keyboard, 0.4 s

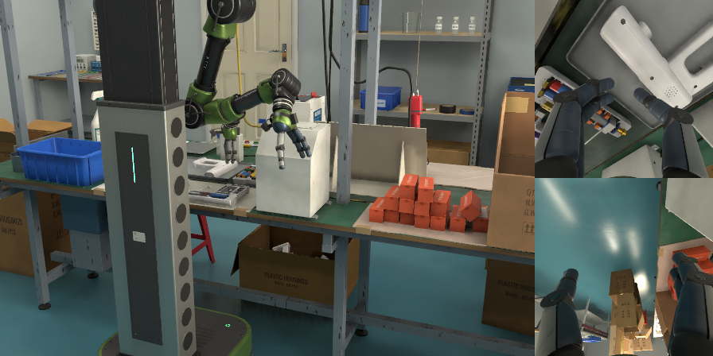R 76 474 1743, 26 95 -16, 52 0 85, 126, tips 0 -75 146, 12 74 147, -12 74 147. L -167 653 2411, -6 100 1, -28 -2 96, 27, tips 0 23 146, 12 -21 146, -12 -21 146. Base. Camera 1468, 0 29 96, 100 1 0

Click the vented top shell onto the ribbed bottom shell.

L> a40 f3 w39 k1 e21 j4 x1
